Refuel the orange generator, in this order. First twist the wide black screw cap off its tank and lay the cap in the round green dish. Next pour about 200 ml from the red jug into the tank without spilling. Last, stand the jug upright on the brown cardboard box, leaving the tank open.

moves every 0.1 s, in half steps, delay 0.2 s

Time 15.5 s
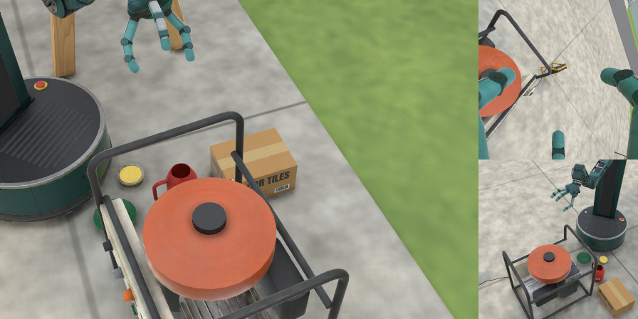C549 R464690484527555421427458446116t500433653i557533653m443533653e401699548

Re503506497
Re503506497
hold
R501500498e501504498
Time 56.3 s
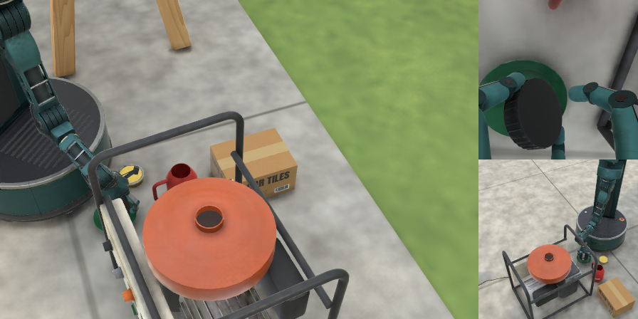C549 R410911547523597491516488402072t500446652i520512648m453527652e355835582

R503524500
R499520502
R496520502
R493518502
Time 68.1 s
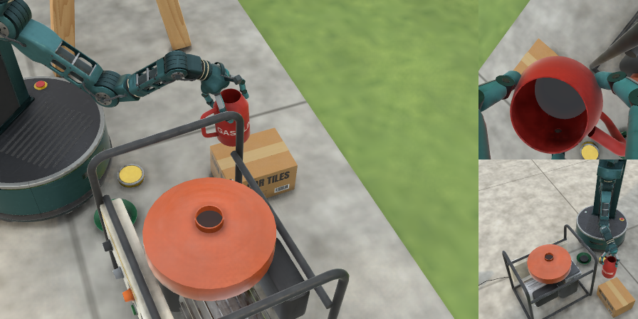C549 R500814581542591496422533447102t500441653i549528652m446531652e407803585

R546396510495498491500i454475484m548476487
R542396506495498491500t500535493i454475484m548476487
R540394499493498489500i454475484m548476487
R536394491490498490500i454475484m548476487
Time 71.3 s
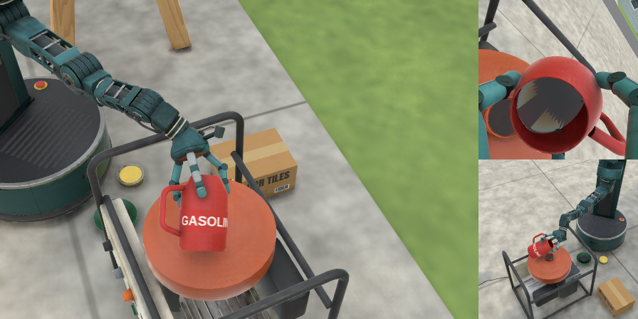C549 R480775455530547417416472454102t500441652i549528652m446531652e401755540

R500522487484502500500i453476484m549477487
R507512498484500500500i453476484m549477487
R507508498487500500500i453476484m549477487
R504500498492500501500t500539492i453473482m549472485
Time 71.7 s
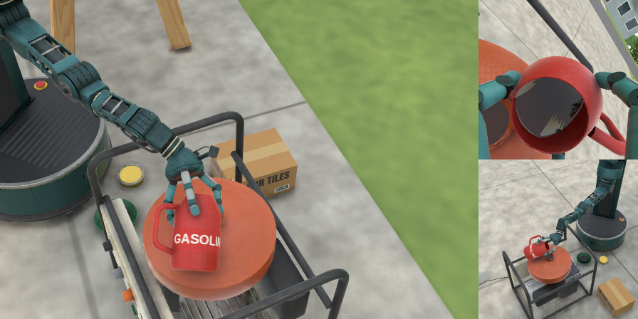C549 R479781451529539413416467457102t500441652i549528652m446531652e400760540

R502496501
hold
R500496500497500500500
hold
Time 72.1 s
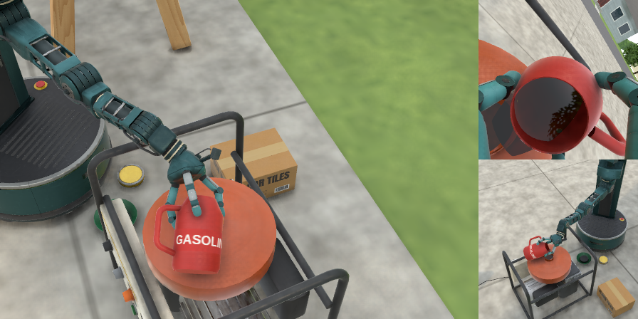C549 R480782451529537412416466458102t500441652i549528652m446531652e401760540

hold
hold
hold
R499494502
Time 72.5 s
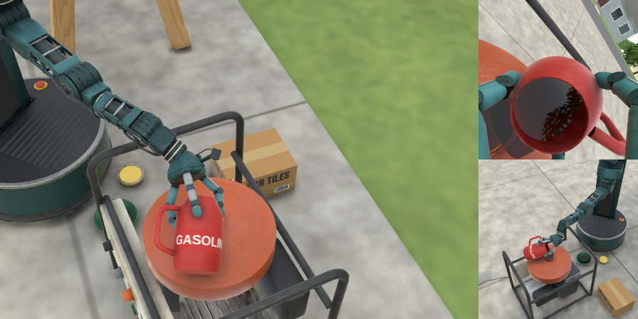C549 R480782451529537412416466458102t500441652i549528652m446531652e401760540

R499492502
hold
hold
R503498500492500501500
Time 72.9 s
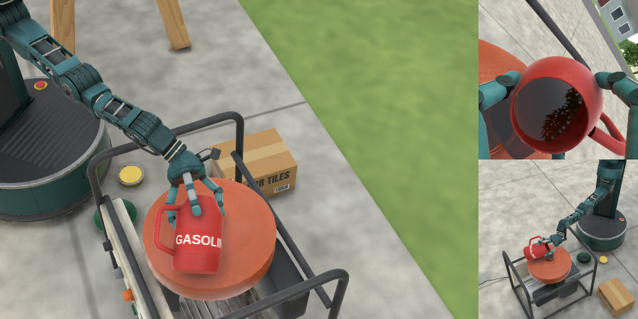C549 R480782451529537412416466458102t500441652i549528652m446531652e401761540

R506502499489502501500
R506508499486502501500
R507506498484500500500
R507506498483500502500
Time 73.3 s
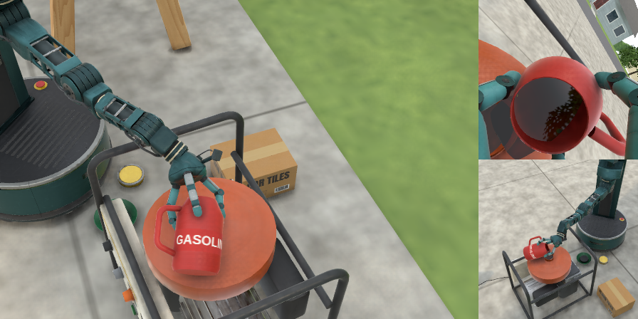C549 R480783451528532409416463461102t500441652i549528652m446531652e401762541

R506502499483500502500
R504498501484500500500
R503496500484500500500
R503494500487500500500
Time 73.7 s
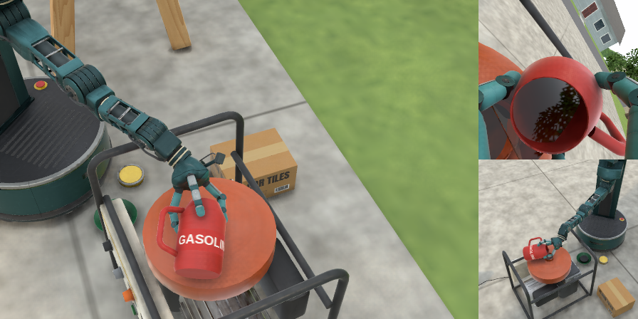C549 R482785450528523407416458465102t500441652i549528652m446531652e402765542

R503496500489500501500
R503492500489500501500
R502492501490500500500
R502492501490500500500
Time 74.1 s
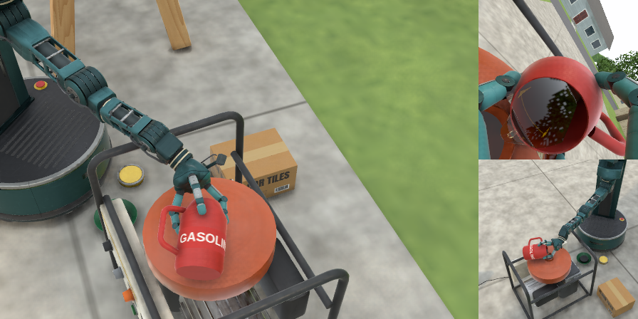C549 R482784450527517405416456468102t500441652i549528652m446531652e402766543

R502492501490500500500
R502492501492500501500
R502494501493500502500
R500492500494500501500
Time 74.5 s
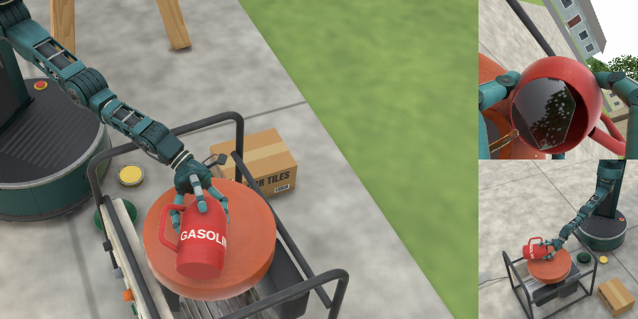C549 R483784450527511404416454471102t500441652i549528652m446531652e402768544

hold
R500494500496500499500
R500494500
R500494500494500501500
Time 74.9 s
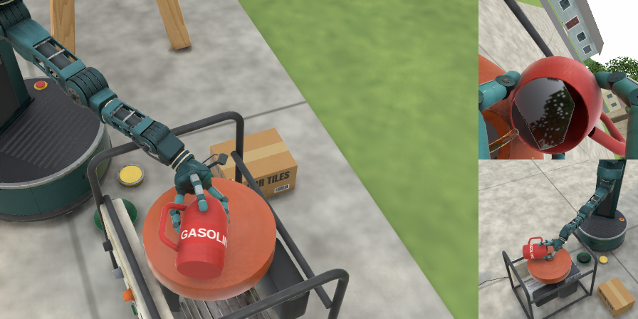C549 R483783450527510404416453471102t500441652i549528652m446531652e403767544

hold
R500494503
R500492503496500499500
hold
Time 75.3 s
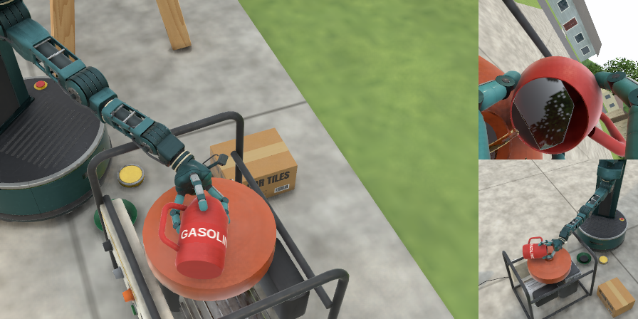C549 R483783450527508404416453472102t500441652i549528652m446531652e403767544

R500496500
R500496500496500502500
R500494500494500501500
hold
